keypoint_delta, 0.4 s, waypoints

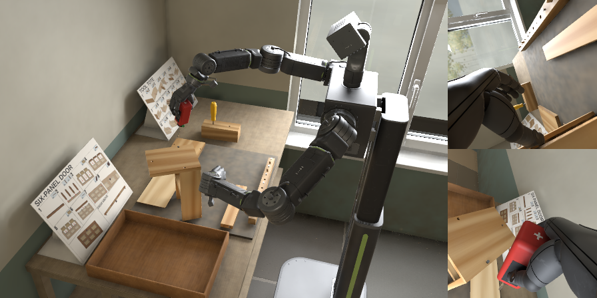R -140 893 1468, -3 100 1, -83 -2 -55, 36, tips 11 15 104, 19 63 105, 3 64 105, -11 64 102, -24 65 92. L -36 1134 1370, -49 57 66, -83 -6 -56, 65, tips 12 -1 105, 17 -78 105, 3 -78 105, -11 -78 102, -23 -79 90. Base. Camera 2134, 1 58 81, 100 -2 0

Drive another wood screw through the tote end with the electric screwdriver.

R500460500487499492512499509t506548475i499478493m500483495r500494499l500500500 L500500500504501502497500497t500500500i500500500m500500500r501500500l500501500 B500500500
